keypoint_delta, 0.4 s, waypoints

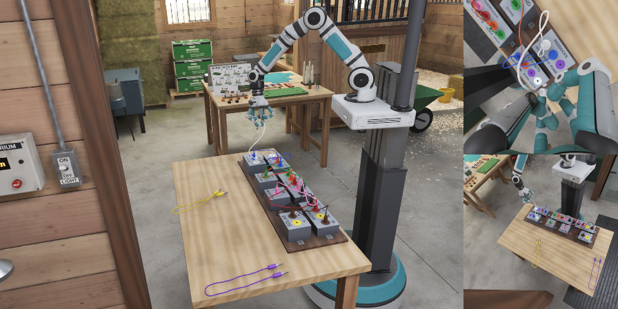R 121 643 1763, 5 96 -28, -15 28 95, 30, tips 0 28 99, 26 -8 109, 15 13 148, -10 17 149, -26 -8 108. Base. Camera 891, -2 42 91, 100 5 0

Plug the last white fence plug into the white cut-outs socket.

R553536553497462451515472413i500500500m493499498r508498497l500500500 B500500500
